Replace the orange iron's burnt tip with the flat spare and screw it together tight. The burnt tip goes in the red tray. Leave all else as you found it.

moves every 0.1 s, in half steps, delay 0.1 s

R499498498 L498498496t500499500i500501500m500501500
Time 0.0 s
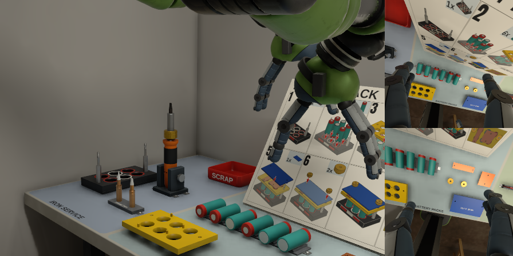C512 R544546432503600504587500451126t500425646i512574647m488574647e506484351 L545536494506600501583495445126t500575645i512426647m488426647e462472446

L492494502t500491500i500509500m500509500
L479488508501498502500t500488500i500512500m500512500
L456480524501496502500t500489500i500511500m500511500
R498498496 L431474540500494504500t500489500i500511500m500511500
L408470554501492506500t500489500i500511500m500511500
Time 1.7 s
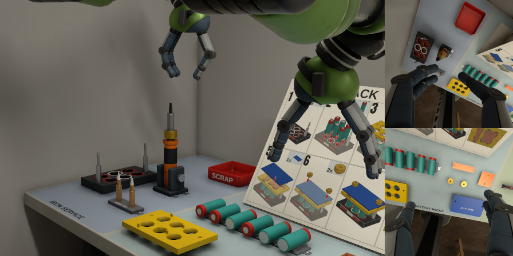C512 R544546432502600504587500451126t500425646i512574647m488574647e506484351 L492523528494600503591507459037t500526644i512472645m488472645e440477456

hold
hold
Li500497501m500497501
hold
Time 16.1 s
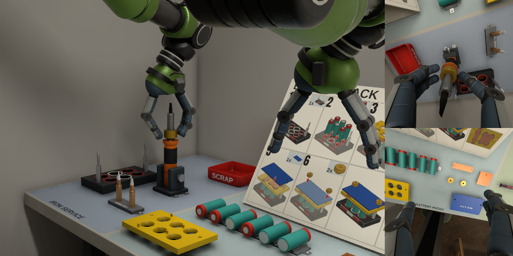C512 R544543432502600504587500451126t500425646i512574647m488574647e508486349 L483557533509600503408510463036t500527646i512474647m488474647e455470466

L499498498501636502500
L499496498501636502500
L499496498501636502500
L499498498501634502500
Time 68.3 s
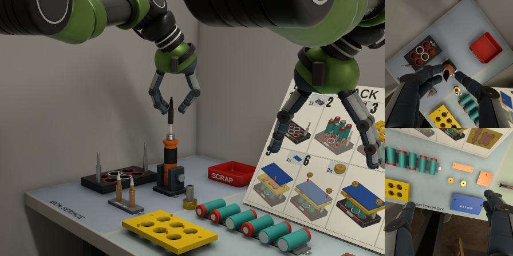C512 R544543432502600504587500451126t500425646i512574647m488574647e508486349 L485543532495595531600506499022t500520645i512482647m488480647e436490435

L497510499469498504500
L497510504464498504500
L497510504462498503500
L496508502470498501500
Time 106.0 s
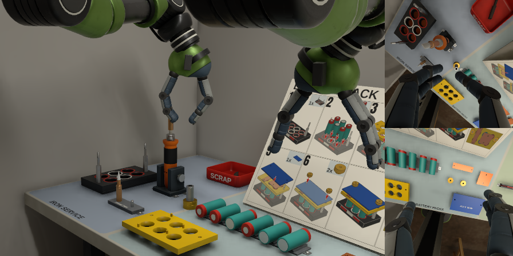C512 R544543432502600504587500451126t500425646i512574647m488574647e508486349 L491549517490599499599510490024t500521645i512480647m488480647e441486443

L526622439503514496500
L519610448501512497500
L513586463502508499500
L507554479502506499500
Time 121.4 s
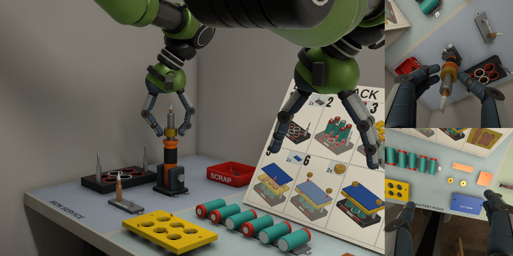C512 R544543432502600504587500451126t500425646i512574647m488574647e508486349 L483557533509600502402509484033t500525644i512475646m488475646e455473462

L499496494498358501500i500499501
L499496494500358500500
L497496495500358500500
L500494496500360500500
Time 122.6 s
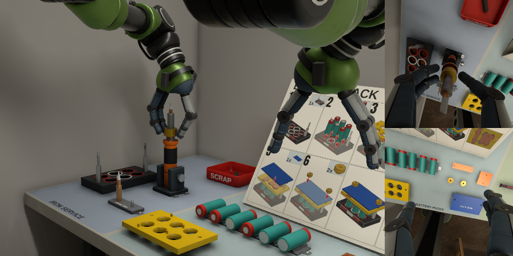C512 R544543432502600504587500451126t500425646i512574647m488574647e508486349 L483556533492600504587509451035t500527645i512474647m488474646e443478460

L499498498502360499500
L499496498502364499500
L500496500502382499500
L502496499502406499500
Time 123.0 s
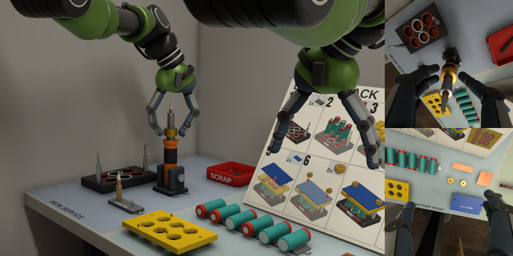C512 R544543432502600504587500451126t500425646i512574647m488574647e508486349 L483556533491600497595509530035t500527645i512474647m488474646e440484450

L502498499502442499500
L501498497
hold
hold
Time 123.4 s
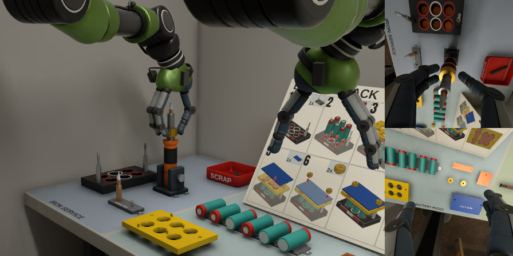C512 R544543432502600504587500451126t500425646i512574647m488574647e508486349 L484556533494600494574508567035t500527645i512474647m488474646e440486446

hold
Lt500497500i500505499m500503500
Lt500490500i500506499m500510500
L498498496500502500500
Lt500496500i500504500m500504500
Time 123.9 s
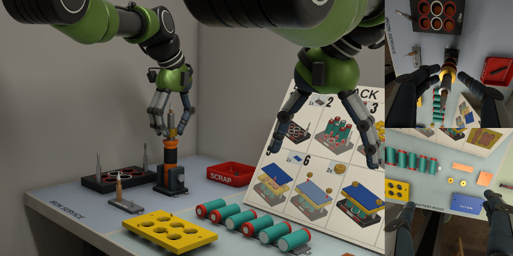C512 R544543432503600504587500451126t500425646i512574647m488574647e508486349 L484556533494600494574508567030t500524645i512477646m488477646e440486445

Lt500501500i500504500m500499500
L499498498500502500500
L499498498500506500500t500498500i500499500m500501500
L501498497500518500500t500484494i500509497m500512496
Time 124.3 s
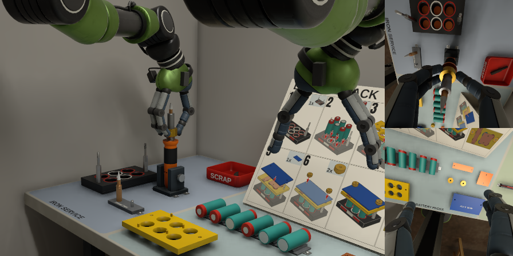C512 R544543432502600504587500451126t500425646i512574647m488574647e508486349 L483556533494600494574508566025t500521646i512480646m488479647e440486445

L500498496500554500500t500474488i500518493m500521492
L499498494500594500500t500474487i500520492m500521492
L499498494500626500500t500474487i500520492m500522491
L499496494500638500500t500471485i500522491m500524490
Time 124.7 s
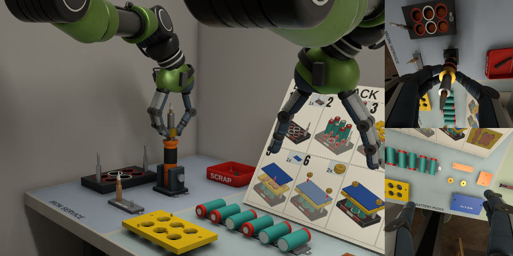C512 R544543432502600504587500451126t500425646i512574647m488574647e508486349 L484556533493600495584509553020t500518645i512482646m488481646e440485448

L498496492499642498500t500469482i500524489m500526488
L496496493499642498500t500468482i500525489m500527488
L495496494499644498500
L496496495497644499500i500525488m500528487
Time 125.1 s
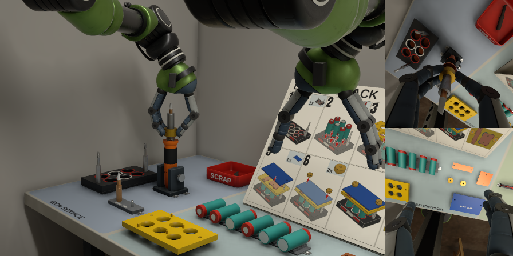C512 R544543432502600504587500451126t500425646i512574647m488574647e508486349 L484557532491600503594509468019t500518644i512482646m488481646e442480457

L494496496498642501500t500468482
L494496496498642501500
L495496498498642501500i500524489
L493496499498642501500
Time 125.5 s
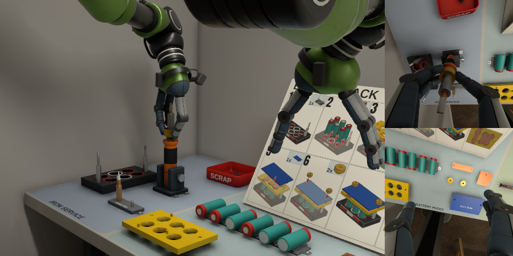C512 R544543431502600504587500451126t500425646i512574647m488574647e508486349 L484557532496600508550509414019t500518644i512483645m488481646e448471467

L494496501498642501500
L494496501501644502500
L495496503501644502500
L495496503501644502500
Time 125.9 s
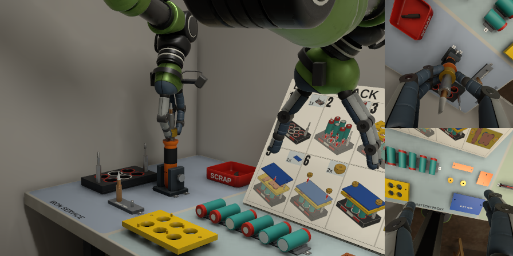C512 R544543431502600504587500451126t500425646i512574647m488574647e508486349 L483557532504600508461509408019t500518644i512483645m488482646e454465472

L497496504501642502500
L497496504501642502500
L498496505503642501500
L500496504503644501500
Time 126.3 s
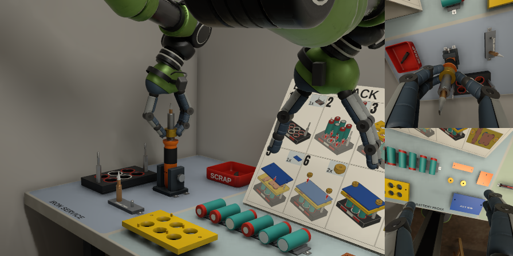C512 R544543432503600504587500451126t500425646i512574647m488574647e508486349 L483557532509600502406509466019t500518644i512483646m488482646e455470465

L502496504503644501500
L502496504503644501500
L504496503504644500500
L503496501504644500500
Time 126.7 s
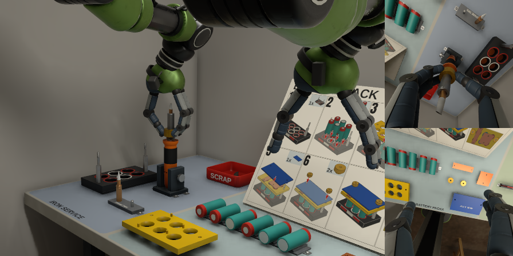C512 R544543432503600504587500451126t500425646i512574647m488574647e508486349 L482557533508600495411509545019t500518644i512483646m488482646e451479455

L504496500504642498500
L504496500504638498500
L504496498504620498500
L504496498504596498500
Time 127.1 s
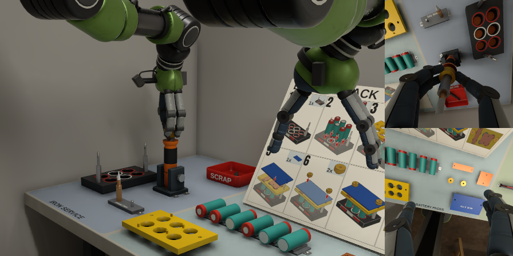C512 R544543432502600504587500451126t500425646i512574647m488574647e508486349 L483557533502600490473510596019t500518644i512483646m488482646e445484446

L504496498504560500500
hold
L501496497502510499500
hold
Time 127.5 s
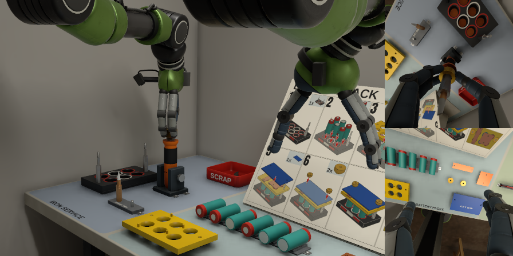C512 R544543432502600504587500451126t500425646i512574647m488574647e508486349 L483557533498600492514509599019t500518644i512483646m488481646e442486444

hold
hold
Lt500483493i500513495m500515495
L501496497500496500500t500501500i500501500m500501500
L501496497500492500500t500501500i500499500m500499500
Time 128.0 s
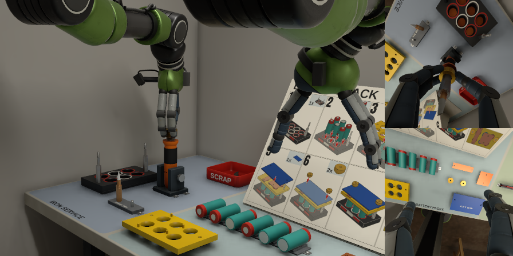C512 R544543432503600504587500451126t500425646i512574647m488574647e508486349 L483557533499600492516508598020t500518644i512482646m488481646e442486444

L501496497500480500500t500502500i500498500m500497500
L498498496500444500500t500503500i500497500m500497500
L498498496500404500500t500505500i500495500m500495500
L496498495500374500500t500506500i500495500
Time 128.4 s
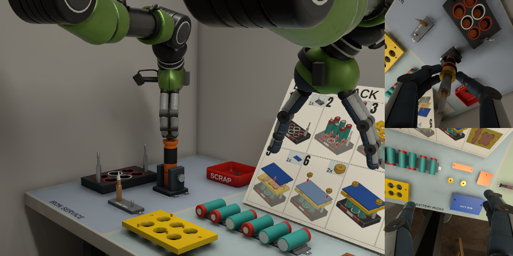C512 R544543432503600504587500451126t500425646i512574647m488574647e508486349 L483557533500600491498509600026t500522645i512479646m488478647e443486444

L496496497501362502500
L496496497503360501500t500502501
L499496498503358501500
L498496496501358502500
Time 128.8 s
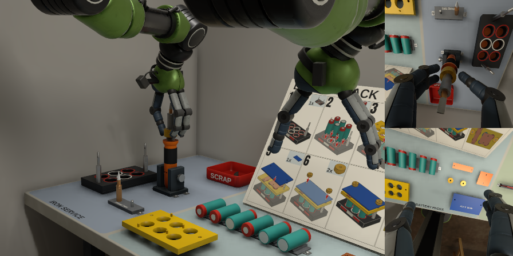C512 R544543432502600504587500451126t500425646i512574647m488574647e508486349 L483557533507600494428509569035t500527645i512475646m488474647e448482450

L498496496501358502500
L497496495498360501500
L497496495498360501500
L497496495498360501500
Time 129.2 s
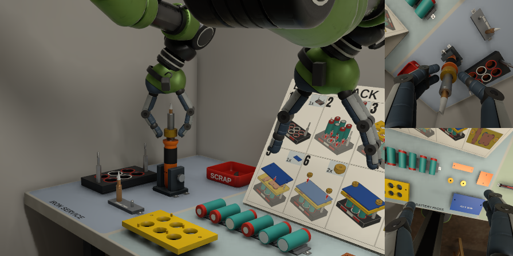C512 R544543432502600504587500451126t500425646i512574647m488574647e508486349 L483557533509600501401509494035t500527646i512474646m488474647e454475460

L499496494498358501500
L499496494500358500500
L499496494500358500500
L499496494498358501500
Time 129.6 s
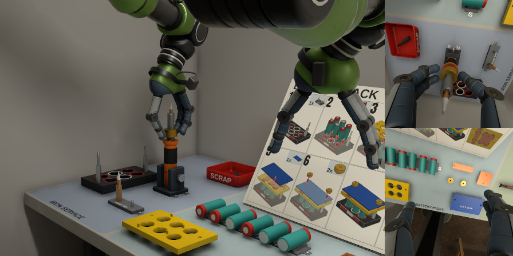C512 R544543432502600504587500451126t500425646i512574647m488574647e508486349 L483557532506600507437509423035t500527646i512474646m488474647e455467470

L500496496498358501500
L501496497500358500500
L500496496499360498500
L501496497499360498500
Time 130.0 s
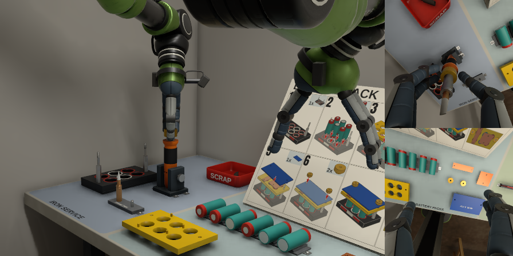C512 R544543432502600504587500451126t500425646i512574647m488574647e508486349 L483557533498600509514509401035t500527646i512474646m488474647e451467471

L500496496499360498500
L501496497499358498500
L501498497500358500500
L501498497502358499500
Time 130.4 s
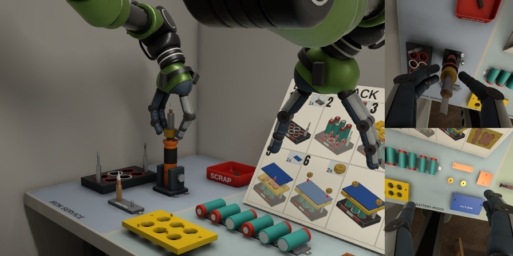C512 R544543432502600504587500451126t500425646i512574647m488574647e508486349 L483557533493600505581509443035t500527646i512474646m488474647e445475463

L501498497502358499500
L499498498502358499500
L499496498501362497500
L500496500501382497500
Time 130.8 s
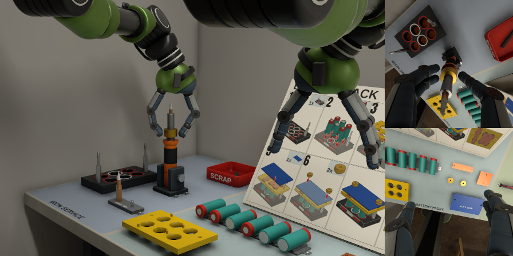C512 R544543432502600504587500451126t500425646i512574647m488574647e508486349 L483557533491600498597510521035t500527646i512474646m488474647e441483452

L502496499503408496500
L502498499502444499500
L501498497502472499500
hold
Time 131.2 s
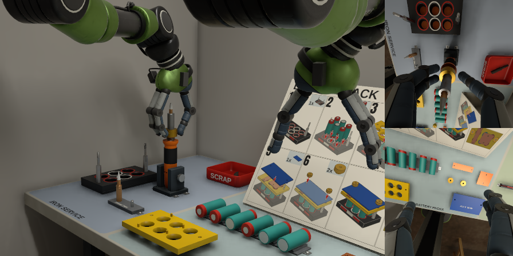C512 R544543432502600504587500451126t500425646i512574647m488574647e508486349 L483557533494600494575508566035t500527646i512474646m488474647e440485446

hold
hold
Lt500495500i500503501m500504500
Li500510501m500510500
L498498496500502500500t500495500i500510500m500505500
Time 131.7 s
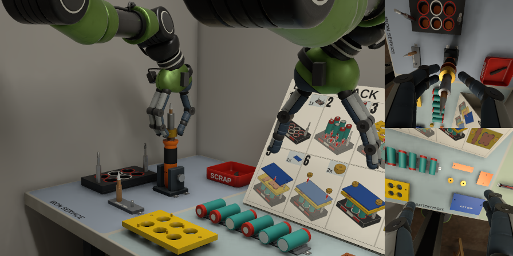C512 R544543432503600504587500451126t500425646i512574647m488574647e508486349 L484557533494600494573508567034t500526646i512475646m488475647e440486445

Lt500495500i500506500m500505500
L499498498500502500500t500495500i500501500m500500499
L501498497500502500500t500493498i500507498m500507498
L501498497500506500500t500480491i500517493m500517494
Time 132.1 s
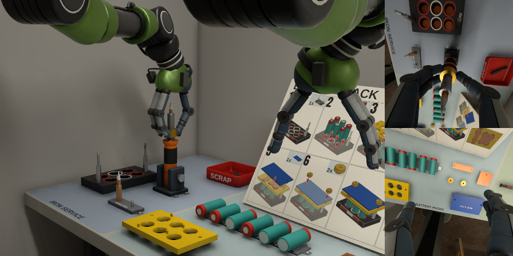C512 R544543432503600504587500451126t500425646i512574647m488574647e508486349 L483557533494600494574508567024t500521646i512481647m488480647e440486445

L500498496500518500500t500478489i500521492m500520493
L500498496500554500500t500480491i500518493m500518494
L499496494501594502500i500518493
L499496494500626500500i500519493m500518494
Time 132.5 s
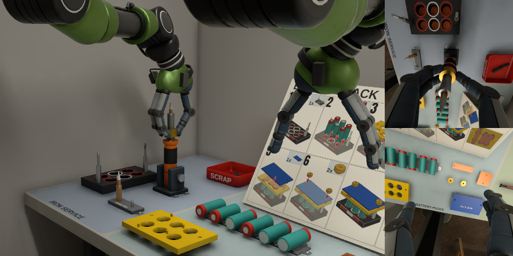C512 R544543432502600504587500451126t500425646i512574647m488574647e508486349 L484557533493600495581508558020t500519645i512482647m488481646e440485446

L499496494500638500500t500477489i500521491m500520492
L499498494499642498500t500474487i500523490m500521491
L497496495499642498500t500471485i500524489m500523490
L497496495499642498500t500472486
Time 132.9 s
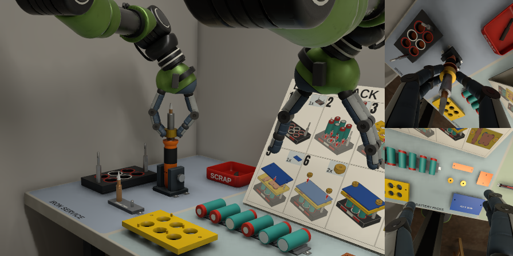C512 R544543432502600504587500451126t500425646i512574647m488574647e508486349 L484557532491600501599509488020t500519644i512483647m488482646e442481454

L496496497500642500500i500525489
L496496497498642501500
L496496497498642501500
L495496498498642501500
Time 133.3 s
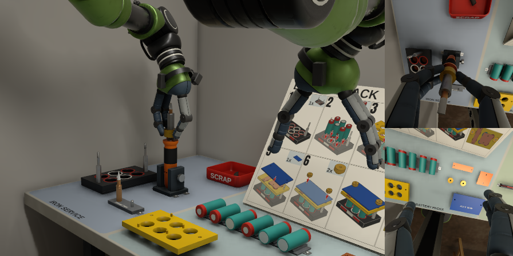C512 R544543432503600504587500451126t500425646i512574647m488574647e508486349 L484557532495600508558509419019t500519644i512483646m488482646e446474465

L495496498498642501500
L495496498499642503500
L496496500501642502500
L496496500501642502500
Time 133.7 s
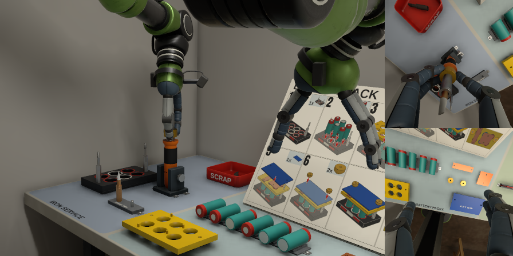C512 R544543432503600504587500451126t500425646i512574647m488574647e508486349 L483557532502600508480508402019t500519644i512483646m488482646e453466472

L496496500501642502500
L496496502501642502500
L496496502504642503500
L499496503504644503500
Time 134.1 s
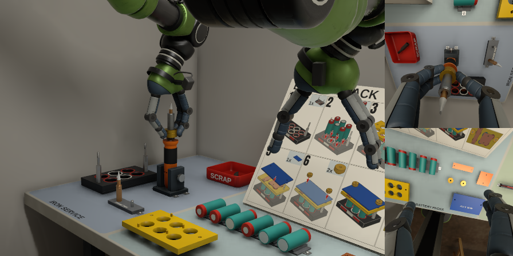C512 R544543432503600504587500451126t500425646i512574647m488574647e508486349 L483557532508600503415509447019t500519644i512483646m488482646e455468468

L499496503503644501500
L499496503503644501500
L501496502503642501500
L501496502504642500500t500475488i500522490m500521491
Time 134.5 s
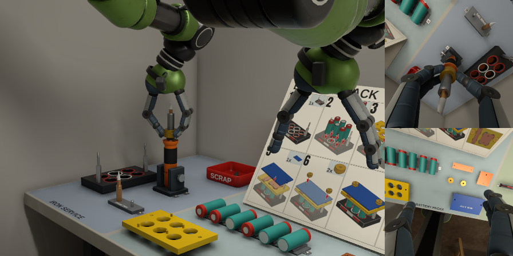C512 R544543432502600504587500451126t500425646i512574647m488574647e508486349 L483557532509600496404509527019t500519644i512483647m488482646e453477457

L503496501503642501500t500479491i500518492m500517493
L502496499502642499500t500476489i500521491m500519492
L502496499502638499500t500474487i500523490m500522491
L502496499504618498500t500472486i500525489m500523490
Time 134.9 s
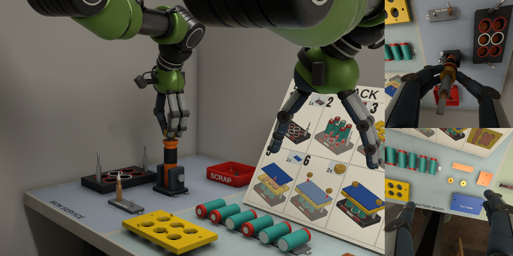C512 R544543432503600504587500451126t500425646i512574647m488574647e508486349 L483557533504600491455510589019t500519644i512483647m488482646e447483448

L502496499504592498500
L502496499504558500500t500477490i500521491m500519492
Lt500479491i500519492m500518493
Lt500476489i500521491m500520492
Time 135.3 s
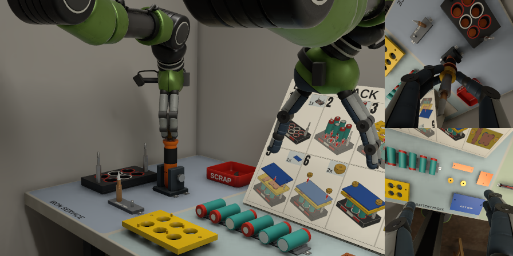C512 R544543432503600504587500451126t500425646i512574647m488574647e508486349 L483557533499600492512509599019t500519644i512483647m488482646e442486444

Lt500473487i500524489m500522490
Lt500472486i500525488m500524489
hold
L499496498t500485494i500513495m500512495
L499496498500498500500t500501500i500500501m500500501
L499496498498494501500t500502500i500499500m500499500
L499496498498488501500t500503500i500498500m500498500
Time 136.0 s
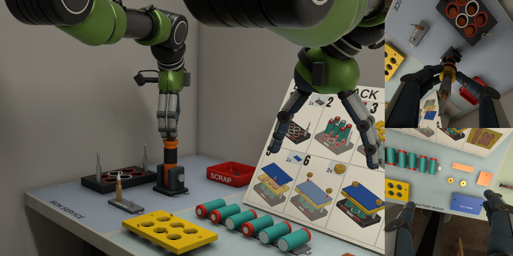C512 R544543432503600504587500451126t500425646i512574647m488574647e508486349 L483557533499600492516508598021t500519644i512482647m488481646e442486444

L498498496500464500500t500503500i500497499m500497499
L498498496500424500500t500506500i500493499m500494499
L496498495500386500500t500505501i500493499m500494500
L496498497500366500500m500496501
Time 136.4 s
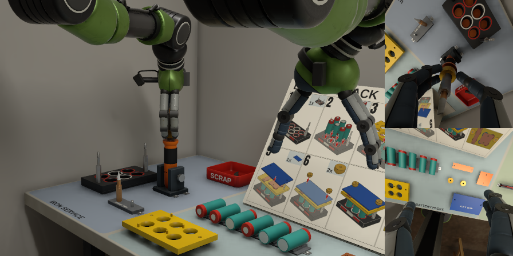C512 R544543432503600504587500451126t500425646i512574647m488574647e508486349 L483557533500600491498509600028t500523645i512478647m488478646e443485444

L496498497501360502500i500498500m500499500
L496498497501358502500
L498496496501358502500
L498496496501358502500i500501500
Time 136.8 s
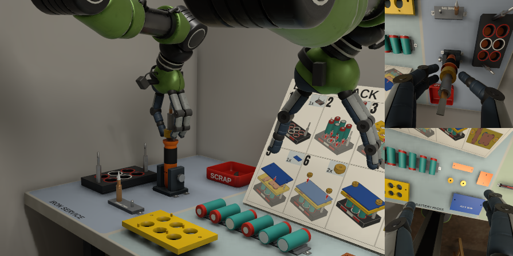C512 R544543432502600504587500451126t500425646i512574647m488574647e508486349 L483557533507600494428509569036t500527645i512473646m488474646e449481451

L498496496501358502500
L497496495500358500500
L497496495500358500500
L499496494498360501500
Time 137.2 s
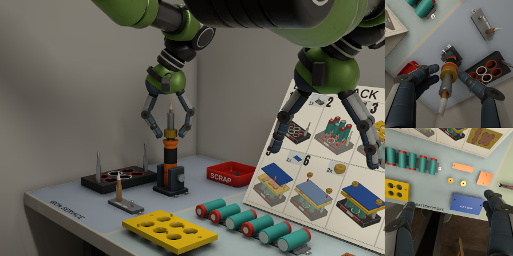C512 R544543432502600504587500451126t500425646i512574647m488574647e508486349 L483557533509600501401509494036t500527645i512474646m488474646e454473461

L499494494498360501500
L499494494498360501500
L499496494500358500500
L500496496500358500500
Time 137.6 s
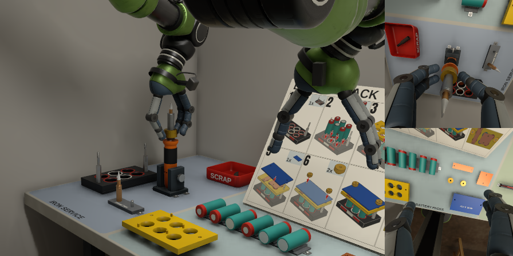C512 R544543432502600504587500451126t500425646i512574647m488574647e508486349 L483557532505600507437509423036t500527645i512474646m488474646e455466470

L500496496500358500500
L500496496499358498500
L501496497499358498500
L500498496499360498500
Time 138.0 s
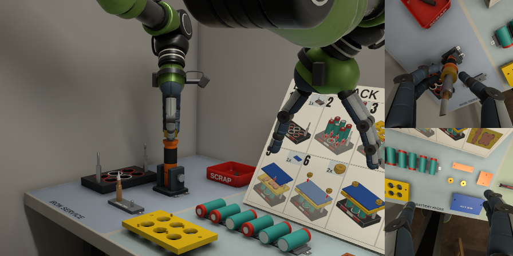C512 R544543432502600504587500451126t500425646i512574647m488574647e508486349 L483557533498600509514509401036t500527645i512474646m488474646e450468470

L501496497499360498500
L500498496499360498500
L501498497499358498500
L499498498501358497500
